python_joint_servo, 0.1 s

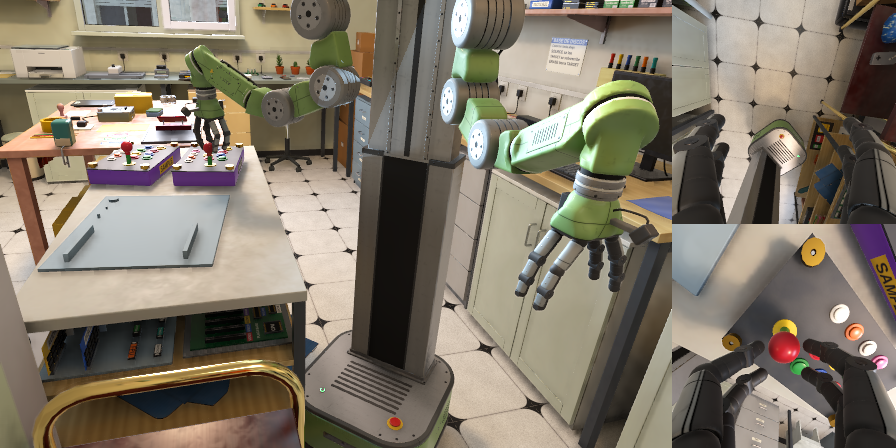R joints 89 -16 69 61 110 155 122, 69 -598 115, -7 1 -100, -15 -99 0, 42, tips 18 -29 147, 18 29 147, -18 28 147, -18 -28 147. L joints 38 -8 67 58 109 161 -148, 416 462 138, 0 0 -100, 79 -62 0, 126, tips 18 74 147, 18 -74 147, -18 -74 147, -18 74 147. Torso joints 768. Base. Camera 1109 442 494, -80 -45 -41, -50 86 3
right.servo_j([1.556, -0.274, 1.208, 1.068, 1.914, 2.704, 2.126])
right.gripper.move(0.042)
right.move_thumb(0.018, -0.029, 0.147)
right.move_index(0.018, 0.029, 0.147)
right.move_middle(-0.018, 0.028, 0.147)
right.move_ring(-0.018, -0.028, 0.147)
left.servo_j([0.668, -0.138, 1.172, 1.012, 1.896, 2.808, -2.578])
left.gripper.move(0.126)
left.move_thumb(0.018, 0.074, 0.147)
left.move_index(0.018, -0.074, 0.147)
left.move_middle(-0.018, -0.074, 0.147)
left.move_ring(-0.018, 0.074, 0.147)
torso.move(0.768)
base.move(0.000, 0.000, 0.000)

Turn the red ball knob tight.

right.servo_j([1.556, -0.285, 1.243, 1.030, 2.022, 2.579, 1.735])
right.move_thumb(0.018, -0.029, 0.146)
right.move_middle(-0.018, 0.029, 0.147)
right.move_ring(-0.018, -0.029, 0.147)
left.servo_j([0.668, -0.138, 1.174, 1.011, 1.896, 2.809, -2.578])
